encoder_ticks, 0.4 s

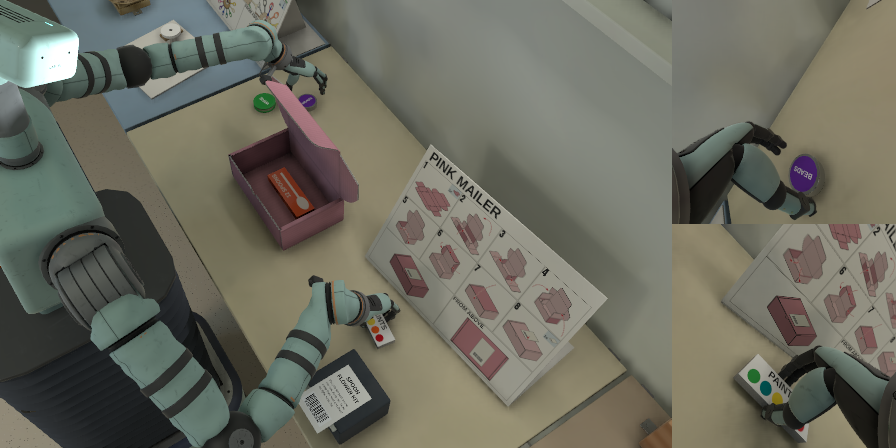R joints 13 60 -19 110 50 -72 67, 474 -371 14, 3 -1 -100, 99 -16 3, 32, tips 13 16 105, 18 60 105, 4 61 105. L joints 54 33 -28 60 66 -64 16, 673 224 42, 3 -1 -100, -94 35 -4, 69, tips 13 1 104, 18 -80 106, 3 -80 105. Torso joints 249. Base. Camera 98 -805 1207, 30 47 -83, 84 -54 0
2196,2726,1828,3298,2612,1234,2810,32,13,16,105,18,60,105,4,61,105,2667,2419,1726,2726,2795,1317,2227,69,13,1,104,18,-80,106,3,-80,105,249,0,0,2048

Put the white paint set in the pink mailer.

2252,2751,1840,3411,2708,1062,2925,18,16,48,93,17,40,98,4,48,101,2667,2419,1726,2725,2795,1317,2227,68,13,1,104,17,-79,105,3,-79,105,249,0,0,2048
